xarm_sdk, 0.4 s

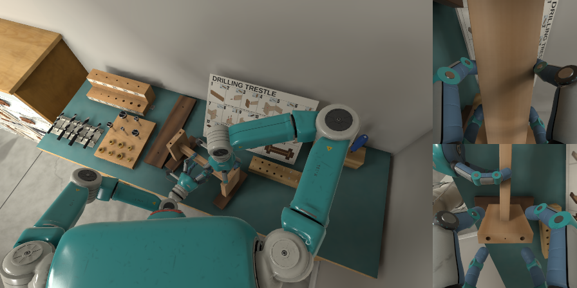R 332 -149 207, 0 -1 -100, 10 -99 1, 69, tips 0 -41 123, 42 0 123, 0 42 123, -41 0 123. L 397 -67 104, 78 -62 -2, 45 54 71, 78, tips 0 48 123, 44 0 123, 0 -43 122, -49 0 122. Base. Camera 28 -166 1025, 44 4 -90, -4 -100 -7
right.set_servo_cartesian([332.0, -149.0, 206.9, 179.5, 0.0, 5.9])
right.set_gripper_position(466)
right.move_thumb(0.0, -41.1, 122.7)
right.move_index(41.7, 0.0, 122.8)
right.move_middle(0.0, 41.5, 122.7)
right.move_ring(-41.4, 0.0, 123.0)
left.set_servo_cartesian([396.6, -67.3, 103.8, 92.0, 44.5, 53.1])
left.set_gripper_position(525)
left.move_thumb(0.0, 48.0, 122.5)
left.move_index(44.3, 0.0, 122.6)
left.move_middle(0.0, -43.3, 122.4)
left.move_ring(-49.2, 0.0, 122.0)
base.move(0.0, 0.0, 0.0)

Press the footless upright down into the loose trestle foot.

right.set_servo_cartesian([330.5, -149.2, 197.9, 179.9, 0.4, 5.4])
right.set_gripper_position(446)
right.move_thumb(0.0, -40.0, 123.4)
right.move_index(40.4, 0.0, 123.1)
right.move_middle(0.0, 40.2, 123.1)
right.move_ring(-40.2, 0.0, 123.4)
left.set_servo_cartesian([396.8, -67.8, 98.4, 92.0, 44.2, 52.9])
left.set_gripper_position(422)
left.move_thumb(0.0, 4.0, 107.4)
left.move_index(-15.7, -4.0, 86.6)
left.move_middle(8.0, 13.7, 83.4)
left.move_ring(4.8, -3.0, 95.0)
